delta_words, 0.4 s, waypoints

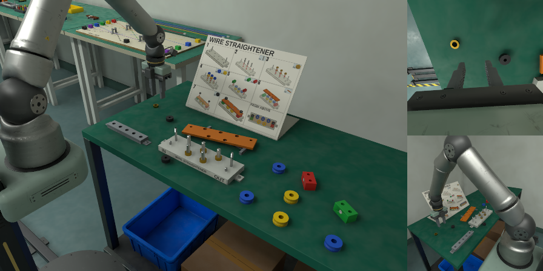R -171 541 1145, 0 100 0, 79 0 -62, 38. Base. Camera 627, 1 54 84, 100 -1 0

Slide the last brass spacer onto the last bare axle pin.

R left 21 down 35 away 51 tipaway 0 B500501500
